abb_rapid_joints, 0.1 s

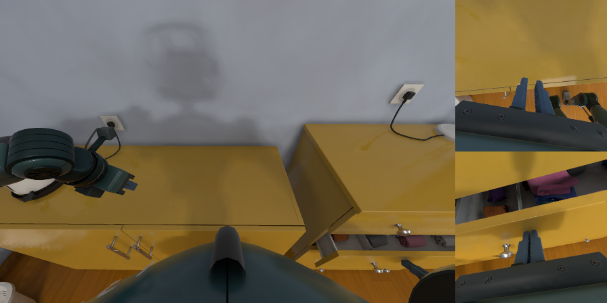R joints 148 142 -147 56 117 -44 -93, 231 -646 132, 75 -1 -67, -1 -100 0, 2. L joints 78 80 -77 143 70 -82 44, 354 272 449, 38 -1 -93, -31 -94 -12, 15. Torso joints 429. Base. Head 0 43. Camera 112 0 799, 73 0 -68, 0 -100 0
T_ROB_R: MoveAbsJ [148.4,141.9,-147.0,56.1,116.6,-44.0,-92.8], vmax, fine, tool0;
T_ROB_R: g_MoveTo 1.8;
T_ROB_L: MoveAbsJ [78.0,80.1,-77.2,143.3,69.8,-82.0,44.2], vmax, fine, tool0;
T_ROB_L: g_MoveTo 14.8;
Set_torso [429.1];
Set_base [0.0,0.0,0.0];
Set_head [-0.1,43.1];

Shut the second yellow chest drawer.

T_ROB_R: MoveAbsJ [151.5,142.0,-147.5,54.1,116.6,-44.4,-94.1], vmax, fine, tool0;
T_ROB_R: g_MoveTo 5.9;
T_ROB_L: MoveAbsJ [77.9,80.0,-77.2,143.3,69.8,-82.0,44.3], vmax, fine, tool0;
Set_base [0.1,0.1,0.0];
Set_head [0.0,43.1];
